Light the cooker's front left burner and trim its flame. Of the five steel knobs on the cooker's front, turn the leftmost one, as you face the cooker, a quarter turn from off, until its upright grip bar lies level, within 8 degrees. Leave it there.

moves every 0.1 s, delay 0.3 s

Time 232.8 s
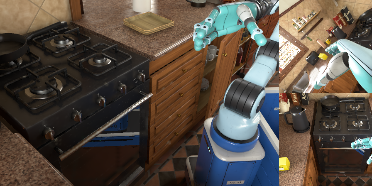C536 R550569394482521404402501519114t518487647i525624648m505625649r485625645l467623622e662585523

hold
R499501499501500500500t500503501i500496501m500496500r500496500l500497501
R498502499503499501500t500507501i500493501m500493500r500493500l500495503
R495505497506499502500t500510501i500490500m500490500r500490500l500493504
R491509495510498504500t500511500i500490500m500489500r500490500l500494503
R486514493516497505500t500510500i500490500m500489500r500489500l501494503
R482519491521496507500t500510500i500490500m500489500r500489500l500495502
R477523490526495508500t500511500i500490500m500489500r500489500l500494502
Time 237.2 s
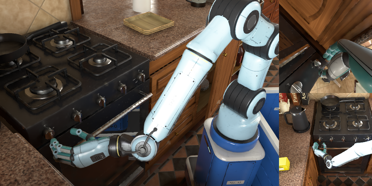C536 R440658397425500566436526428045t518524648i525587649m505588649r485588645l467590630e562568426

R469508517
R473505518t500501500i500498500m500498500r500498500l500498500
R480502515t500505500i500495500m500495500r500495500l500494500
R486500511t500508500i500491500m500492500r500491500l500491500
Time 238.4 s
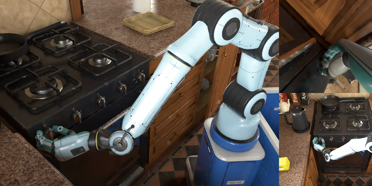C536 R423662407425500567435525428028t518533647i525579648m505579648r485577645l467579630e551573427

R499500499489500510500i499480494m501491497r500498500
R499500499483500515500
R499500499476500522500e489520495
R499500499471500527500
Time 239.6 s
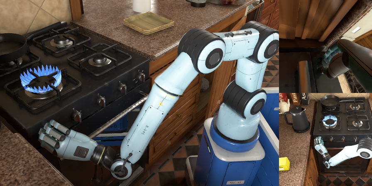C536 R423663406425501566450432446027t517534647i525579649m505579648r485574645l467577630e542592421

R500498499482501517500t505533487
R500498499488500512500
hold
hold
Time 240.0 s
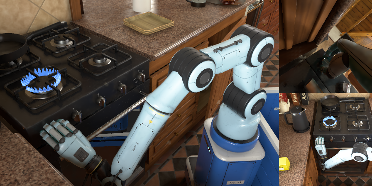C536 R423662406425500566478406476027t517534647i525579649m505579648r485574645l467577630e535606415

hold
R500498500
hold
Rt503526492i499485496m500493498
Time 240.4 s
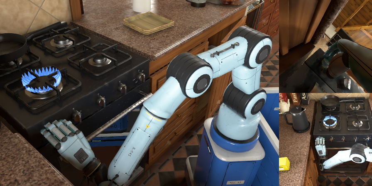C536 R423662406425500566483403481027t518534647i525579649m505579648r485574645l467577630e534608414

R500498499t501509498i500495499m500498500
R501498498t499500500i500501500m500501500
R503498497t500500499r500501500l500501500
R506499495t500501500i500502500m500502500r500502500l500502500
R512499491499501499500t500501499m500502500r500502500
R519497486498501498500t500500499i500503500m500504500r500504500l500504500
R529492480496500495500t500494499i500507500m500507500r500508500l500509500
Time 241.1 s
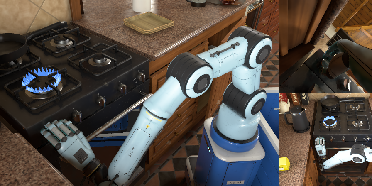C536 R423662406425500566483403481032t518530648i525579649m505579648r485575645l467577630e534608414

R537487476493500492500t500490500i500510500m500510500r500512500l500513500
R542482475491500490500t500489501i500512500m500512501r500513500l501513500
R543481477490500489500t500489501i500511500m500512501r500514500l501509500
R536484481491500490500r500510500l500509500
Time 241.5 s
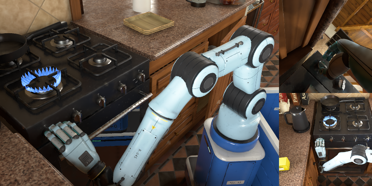C536 R429661401425503566481403483037t518529647i525583649m505584648r485579645l467583630e539605412

R527488486493501492500m500503500
R515493491
hold
R502499499
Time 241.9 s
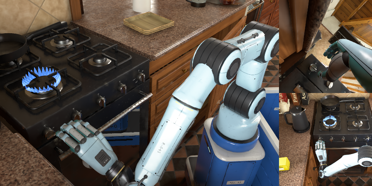C536 R445655392426521564468405494065t518515648i525597649m505598649r485597645l467599630e555592412

hold
hold
hold
hold
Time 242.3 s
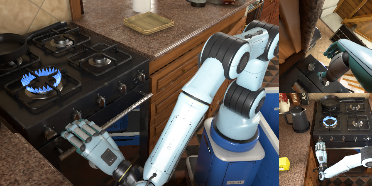C536 R447654391428524565466406497066t518514648i525598649m505598649r485598645l467601630e556591412

R500500500
hold
hold
hold
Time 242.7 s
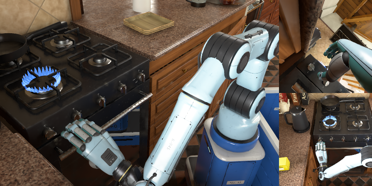C536 R448654391428524565466406496066t518514648i525598649m505598649r485598645l467601630e556591412

hold
hold
hold
hold
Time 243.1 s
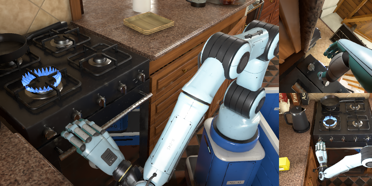C536 R448654391428524565466406496066t518514648i525598649m505598649r485598645l467601630e556591412

done
